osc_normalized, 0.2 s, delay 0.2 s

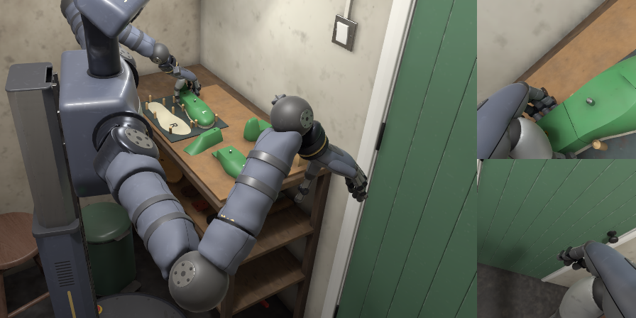R 448 -378 320, 0 0 -100, 100 0 0, 96, tips 15 -12 123, 21 106 124, 4 106 125, -13 107 122, -28 104 102. L 343 589 46, -1 4 -100, -95 -31 0, 59, tips 15 -10 125, 21 -83 126, 4 -83 126, -11 -81 120, -28 -80 109. Base. Camera 42 -1061 925, 25 78 -57, 96 -27 5

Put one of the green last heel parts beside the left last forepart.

[0.000, 0.000, 0.000, 0.000, 0.000, 0.000, -1.00, 0.000, 0.000, 0.000, 0.000, 0.000, 0.000, 0.000, 0.000, 0.000, 0.000, 0.000, 0.000, 0.000, 0.000, 0.000, 0.000, 0.000, 0.000, 0.000, 0.000, 0.000, -0.52, -0.001, 0.008, 0.000, 0.000, -0.008, 0.000, 0.000, 0.000, 0.000, -0.006, -0.039, -0.001, 0.003, -0.017, 0.000, 0.000, 0.000, 0.000]
